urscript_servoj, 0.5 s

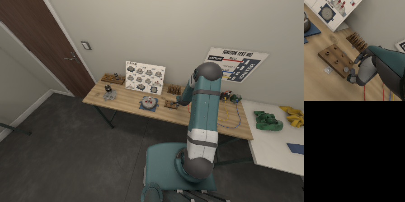R joints 8 49 118 -24 0, 567 -57 68, 0 0 -100, 99 -14 0, 11, tips 17 28 107, 17 66 108, 6 43 74. Torso joints 783. Base. Head 1 54. Camera 13 174 876, 59 1 -81, 2 -100 0
servoj([0.1425, 0.8492, 2.0603, -0.4116, 0.0012])
rq_move(225)
set_thumb([0.017, 0.028, 0.107])
set_index([0.017, 0.066, 0.108])
set_middle([0.006, 0.043, 0.074])
set_torso([0.783])
set_base([0.000, 0.000, 0.0000])
set_head([0.0170, 0.9425])

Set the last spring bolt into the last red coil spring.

servoj([0.1404, 0.9556, 2.0099, -0.4676, 0.0028])
rq_move(219)
set_thumb([0.017, 0.026, 0.107])
set_index([0.017, 0.067, 0.108])
set_base([0.000, 0.000, 0.0002])
set_head([0.0148, 0.9413])
